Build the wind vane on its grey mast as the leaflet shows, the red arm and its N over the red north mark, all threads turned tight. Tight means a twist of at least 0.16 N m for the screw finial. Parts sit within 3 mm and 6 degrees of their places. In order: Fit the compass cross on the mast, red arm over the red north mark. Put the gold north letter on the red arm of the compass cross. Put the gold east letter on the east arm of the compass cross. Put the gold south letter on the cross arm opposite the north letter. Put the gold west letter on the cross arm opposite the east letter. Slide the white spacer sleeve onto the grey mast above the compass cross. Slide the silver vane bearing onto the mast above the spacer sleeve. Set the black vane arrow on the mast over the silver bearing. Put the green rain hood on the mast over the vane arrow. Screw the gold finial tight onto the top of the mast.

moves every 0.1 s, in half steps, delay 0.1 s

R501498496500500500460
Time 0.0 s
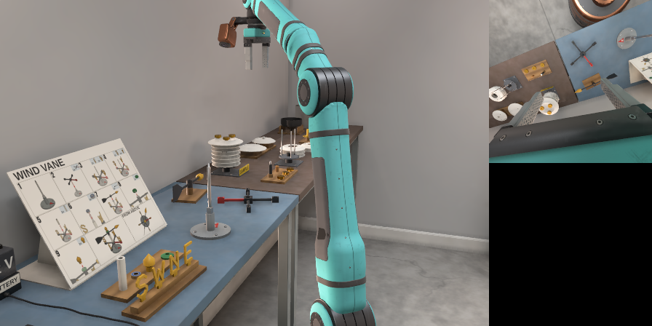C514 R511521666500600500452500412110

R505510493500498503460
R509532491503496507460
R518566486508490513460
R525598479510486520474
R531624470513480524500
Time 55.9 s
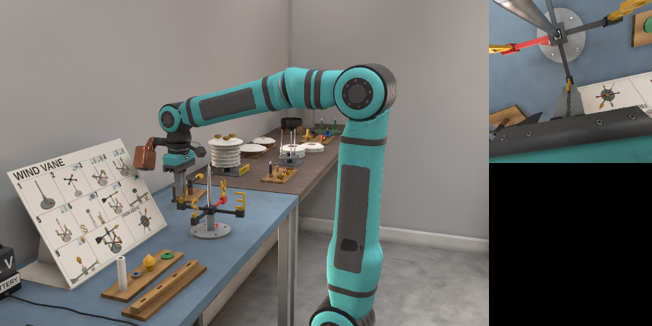C514 R452610588500600500462500408004

hold
hold
hold
hold
hold
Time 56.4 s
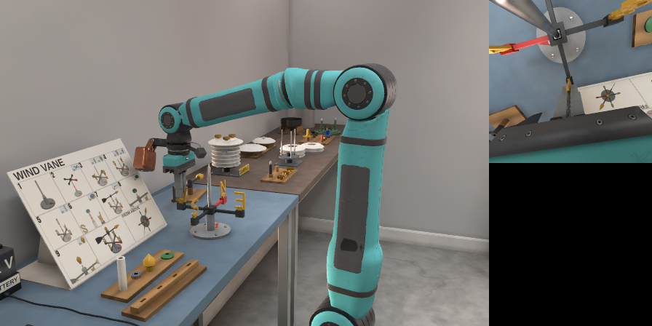C514 R452610588500600500462500408004

hold
hold
hold
hold
R503498500500500500538
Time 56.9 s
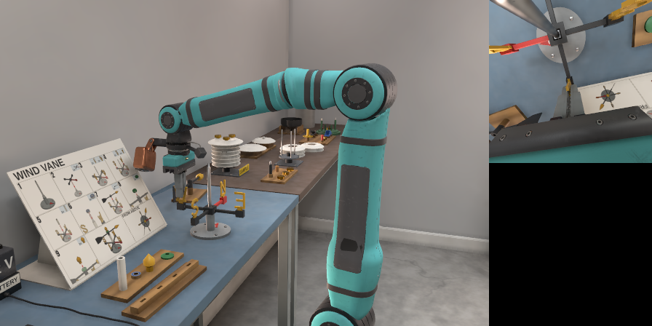C514 R452610588500600500462500408004

hold
hold
hold
R501496498
R501478498
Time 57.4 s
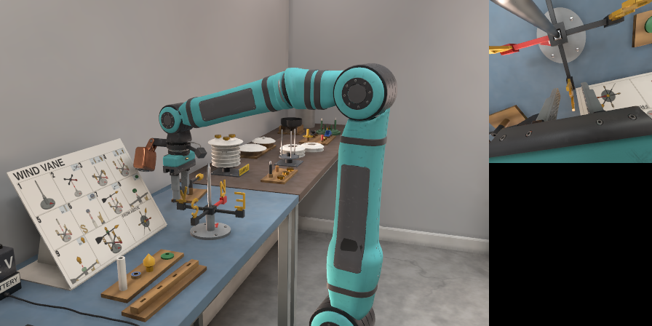C514 R452610588500600500462500408042

R501454498
R500424493502498501500
R500406480502498504500
R496422443505494513500
R493456404508490523500
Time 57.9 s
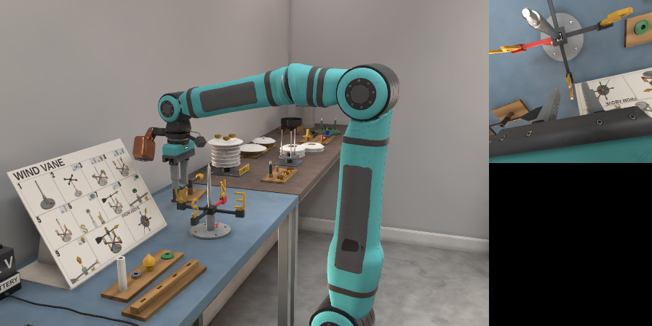C514 R452600587499600501463500407042

R491492371511486530500
R489510357513484534500
R489518354512484535500
R487520353509484536500
R487518353508484537500
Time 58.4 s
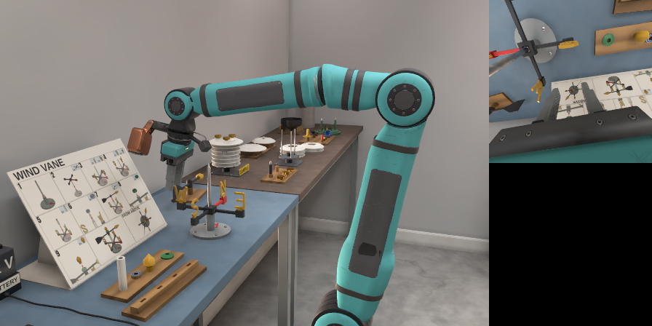C514 R450596562479598507471501404042

R488518351506484536500
R488518351506484536500
R489518350505484538500
R488518351505484538500
R490516353503484537500
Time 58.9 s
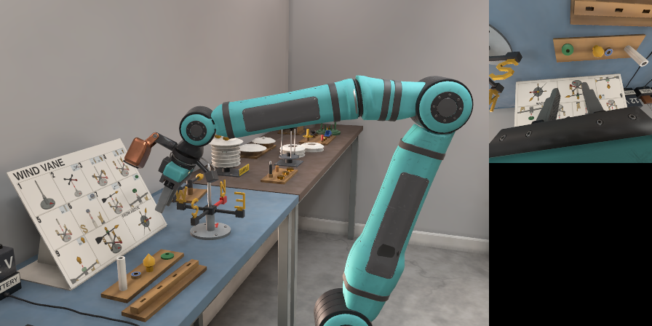C514 R447601531454588509482501402042

R489516354502484536500
R489516354502484536500
R484522368501484533500
R474530388500486527500
R467534422499490519500
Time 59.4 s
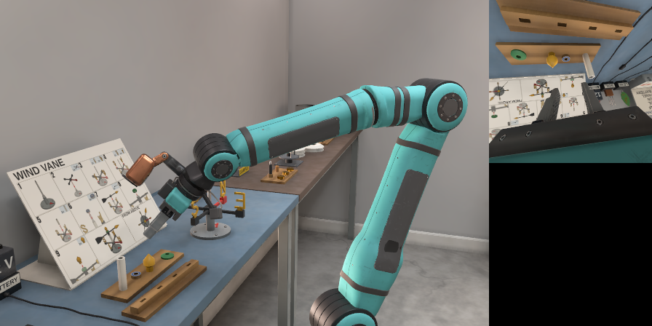C514 R445604501432573506493501400042

R465534456
R476522483
R486512495
hold
hold
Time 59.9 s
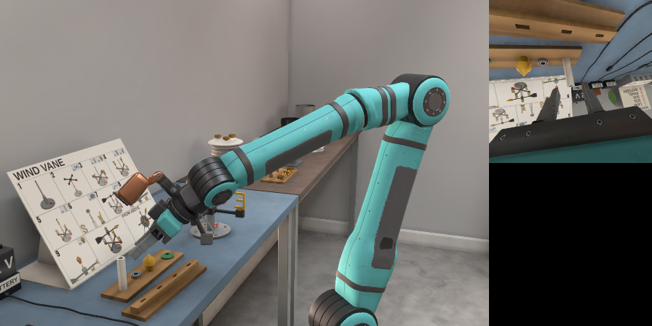C514 R439610491426567502497500400042

hold
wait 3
R484514501
R469528502
R453542503
R452544502
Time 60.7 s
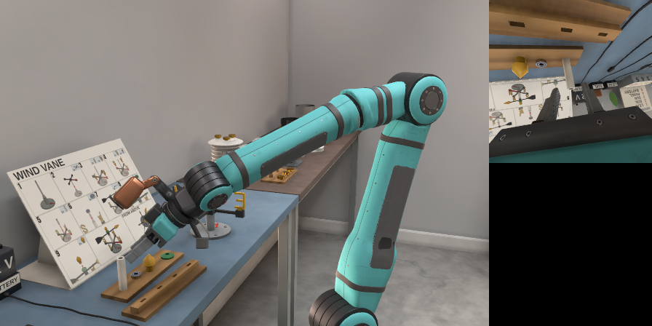C514 R436613491426567502497500400042

R457538501
R467530501
R480518500
R493506500
hold
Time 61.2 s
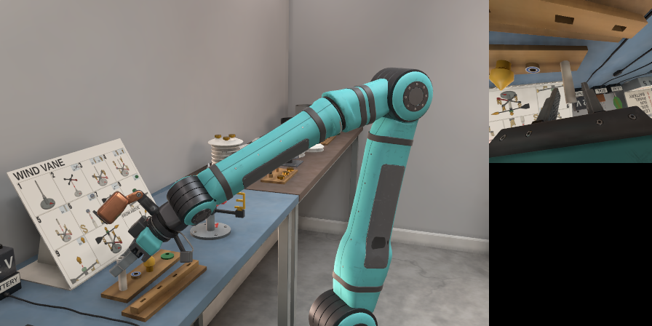C514 R428620492426567502497500400042

hold
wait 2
R503498500500500500460
R503498500500500500460
R503498500500500500473
hold
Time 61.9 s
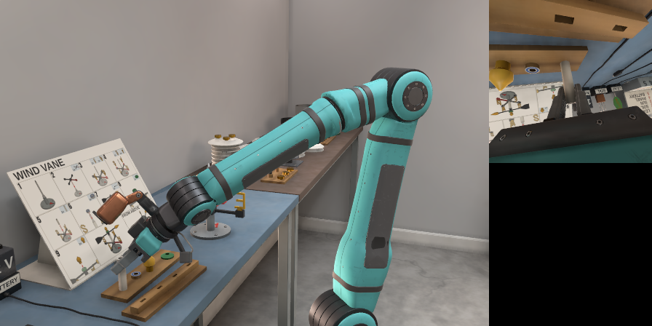C514 R428620492426567502497500400016

R500484500
R500462500
R504434505
R509416511
R522410538
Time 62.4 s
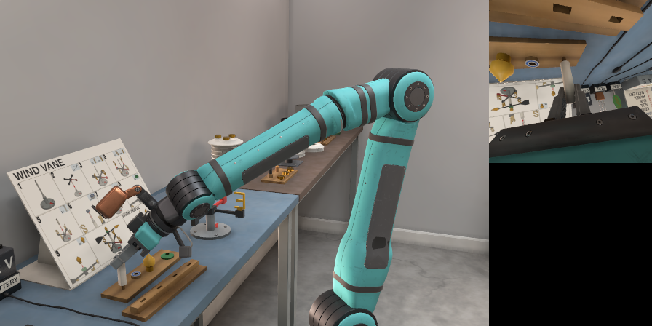C514 R428616492426567502497500400016

R538412571
R554420603
R563426621
R567432627502502501500
R564434627
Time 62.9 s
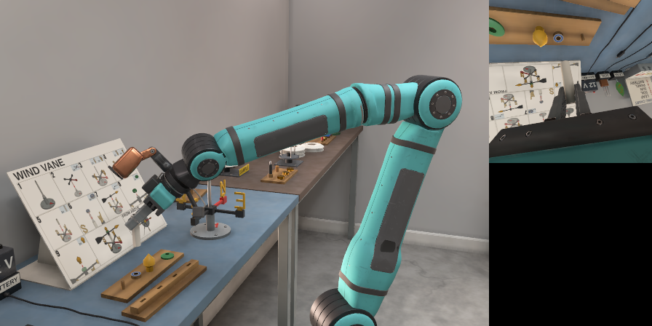C514 R435598507426567501497499400016

R562438623
R559440616
R557444612
R555446608
R554446607500504500500
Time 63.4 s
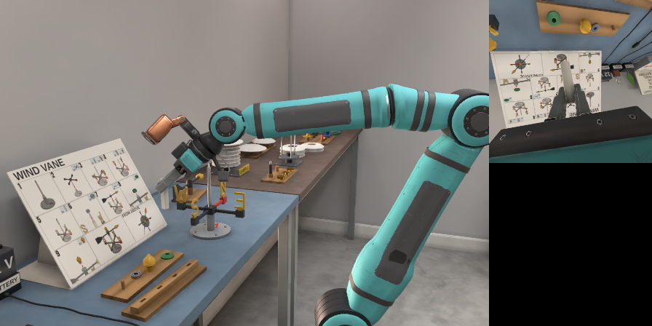C514 R448585533426567502497500400016

R553448604
R552448603
R552448603
R552450603
R552450606
